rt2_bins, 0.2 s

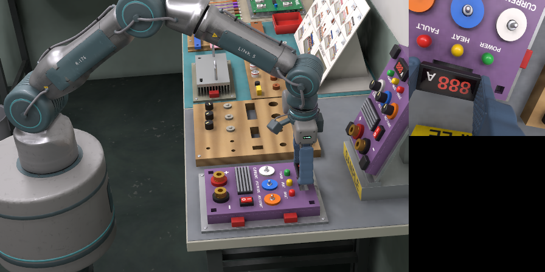R 594 -338 876, 2 10 -99, 29 95 10, 62. Base. Camera 1 -1546 1827, 24 81 -54, 94 -33 -7

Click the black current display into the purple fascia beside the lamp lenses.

0 128 128 120 128 128 128 105 128 128 128
